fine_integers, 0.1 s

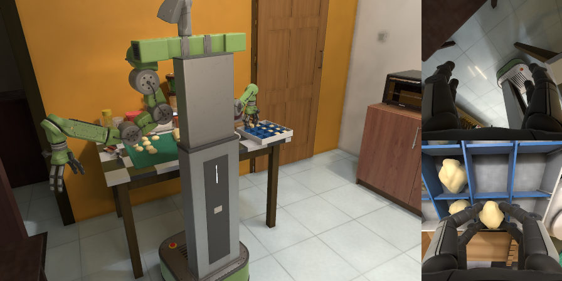R 305 -633 46, 0 0 -100, 4 100 0, 26, tips 19 -22 147, 18 20 147, -18 21 146, -18 -20 146. L 103 587 138, 0 0 -100, 69 -72 0, 126, tips 18 74 147, 18 -74 147, -18 -74 147, -18 74 147. Base. Camera -1162 665 754, 77 -50 -39, -56 -83 -4
30543,-63325,4605,-608,-31383,-50,2634,1861,-2235,14665,1842,1999,14679,-1842,2060,14639,-1842,-2000,14635,10290,58717,13838,-29123,-11698,10,12610,1842,7400,14657,1842,-7408,14654,-1842,-7408,14654,-1842,7408,14653,0,0,0

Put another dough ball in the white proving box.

30474,-63324,5041,-616,-31385,-54,2483,1861,-2138,14644,1842,1999,14579,-1842,1960,14639,-1842,-1819,14566,10291,58693,13852,-29123,-11698,4,12610,1842,7402,14657,1842,-7409,14653,-1842,-7409,14653,-1842,7409,14653,4,-3,0
